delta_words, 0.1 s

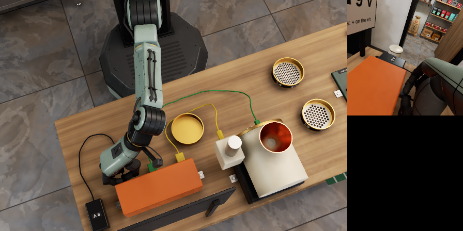R -176 1161 210, 8 96 -27, -96 0 -29, 0, tips 20 42 129, 25 66 132, 8 54 76, -13 52 67. Base. Camera 1187, -2 94 34, 100 2 0

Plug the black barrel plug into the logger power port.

R right 1 down 4 near 1 tipnear 2 cw 2 tipright 1 open 1t500499500i499500500m500500501r500500500 B500500500
